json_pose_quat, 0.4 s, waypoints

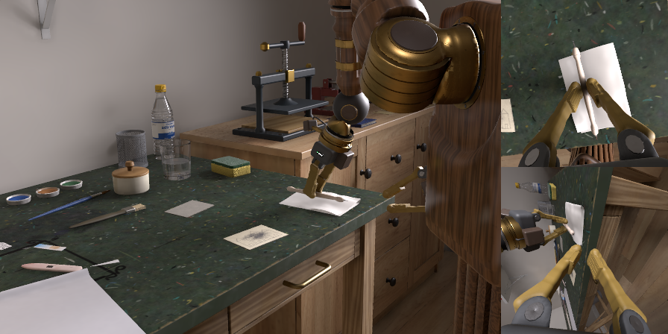R 326 144 803, 60 68 -43, -41 -20 -89, 12. L 452 280 795, 30 31 -91, 71 -70 0, 9. Camera -722 514 1176, 96 -8 -26, -9 -100 -3
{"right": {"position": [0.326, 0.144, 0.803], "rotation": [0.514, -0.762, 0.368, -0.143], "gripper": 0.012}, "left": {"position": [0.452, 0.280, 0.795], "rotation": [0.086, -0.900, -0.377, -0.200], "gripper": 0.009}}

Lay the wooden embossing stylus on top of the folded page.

{"right": {"position": [0.326, 0.145, 0.803]}, "left": {"position": [0.452, 0.275, 0.777], "rotation": [0.083, -0.900, -0.378, -0.200], "gripper": 0.008}}
